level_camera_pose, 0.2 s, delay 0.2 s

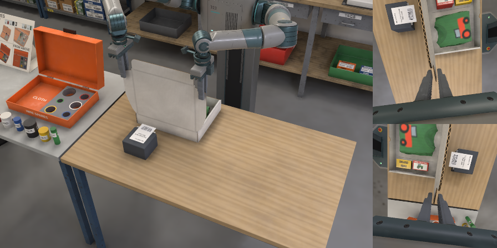R -315 1090 1595, 0 100 0, -45 0 -89, 16. L 35 1090 1419, 0 100 0, 45 0 89, 16. Base. Camera 2183, -2 66 75, 100 3 0
R421772649500600500455500411016 L509773605500600500545500589016 B500500500

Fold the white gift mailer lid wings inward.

R421772649500600500455500411008 L509773605500600500545500589009
